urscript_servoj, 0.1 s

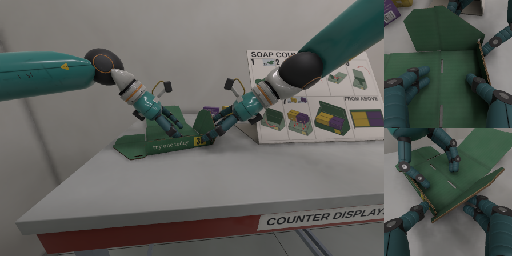R joints 125 50 -129 97 -144 -14 -32, 547 1 32, 20 74 -64, 98 -20 6, 63, tips 0 -43 145, 12 39 147, -12 36 147. L joints 62 57 -40 106 -104 57 -107, 548 93 22, 33 -59 -73, -91 -40 -9, 66, tips 0 42 145, 12 -41 146, -12 -41 146. Torso joints 431. Base. Head 7 19. Camera 193 10 159, 94 11 -32, 12 -99 0
servoj([2.1746, 0.8662, -2.2512, 1.6996, -2.5214, -0.2528, -0.5527]) # right
rq_move(128) # right
set_thumb([0.000, -0.043, 0.145]) # right
set_index([0.012, 0.039, 0.147]) # right
set_middle([-0.012, 0.036, 0.147]) # right
servoj([1.0831, 0.9942, -0.6972, 1.8555, -1.8182, 0.9887, -1.8599]) # left
rq_move(122) # left
set_thumb([0.000, 0.042, 0.145]) # left
set_index([0.012, -0.041, 0.146]) # left
set_middle([-0.012, -0.041, 0.146]) # left
set_torso([0.431])
set_base([0.000, 0.000, 0.0000])
set_head([0.1204, 0.3283])

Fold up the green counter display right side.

servoj([2.1729, 0.8644, -2.2363, 1.7087, -2.5155, -0.2327, -0.5556]) # right
rq_move(129) # right
set_thumb([0.000, -0.043, 0.146]) # right
set_index([0.012, 0.035, 0.146]) # right
set_middle([-0.012, 0.038, 0.147]) # right
servoj([1.0740, 0.9760, -0.7185, 1.8306, -1.8377, 0.9837, -1.8699]) # left
rq_move(121) # left
set_thumb([0.000, 0.042, 0.147]) # left
set_middle([-0.012, -0.041, 0.148]) # left
set_torso([0.430])
set_base([0.000, 0.000, 0.0005])
